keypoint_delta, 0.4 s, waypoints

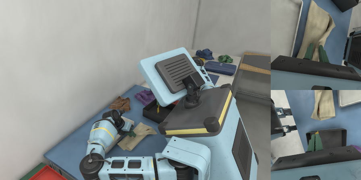R 147 655 957, -2 96 -29, -83 14 54, 1. L -24 783 806, 54 82 19, 77 -39 -50, 20. Base. Camera 821, 0 50 86, 100 1 0

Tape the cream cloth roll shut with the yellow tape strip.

R500500500496501502504499497 L525491494471527498435516522 B500500500
